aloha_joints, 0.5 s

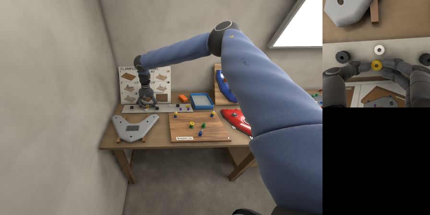R joints 107 15 -119 84 -67 19 84, 864 -30 17, 0 0 -100, 27 96 0, 24, tips 0 -24 158, 15 23 160, -15 22 160. Torso joints 623. Base. Camera 142 -18 599, 76 -13 -64, -17 -99 0
[1.863, 0.260, -2.081, 1.458, -1.173, 0.324, 1.460, 0.16, 0.000, -0.024, 0.158, 0.015, 0.023, 0.160, -0.015, 0.022, 0.160, 0.623, 0.000, 0.000, 0.000]

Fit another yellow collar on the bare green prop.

[1.863, 0.260, -2.081, 1.458, -1.173, 0.324, 1.460, 0.09, 0.000, -0.022, 0.158, 0.015, 0.014, 0.160, -0.015, 0.013, 0.160, 0.623, 0.000, 0.000, 0.000]
